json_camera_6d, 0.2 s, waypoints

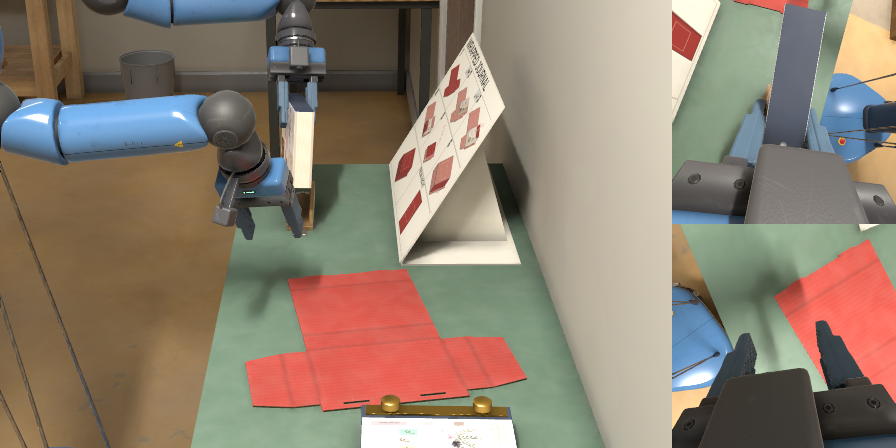R -91 4 1584, 22 62 75, 97 -4 -25, 63. L -65 -177 1850, 3 97 -23, -99 -1 -16, 36. Base. Camera 792, -1 -91 -42
{"right": {"position": [-0.091, 0.004, 1.584], "rotation": [0.122, -0.781, 0.612, 0.967, -0.045, -0.249], "gripper": 0.063}, "left": {"position": [-0.065, -0.177, 1.850], "rotation": [0.154, -0.235, -0.960, -0.988, -0.006, -0.157], "gripper": 0.036}, "base": [0.000, 0.000, 0.000]}

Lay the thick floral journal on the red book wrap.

{"right": {"position": [-0.092, 0.004, 1.584], "rotation": [0.122, -0.781, 0.612, 0.967, -0.045, -0.250], "gripper": 0.063}, "left": {"position": [-0.067, -0.182, 1.849], "rotation": [0.252, -0.326, -0.911, -0.966, -0.026, -0.258], "gripper": 0.000}, "base": [0.000, 0.000, 0.000]}
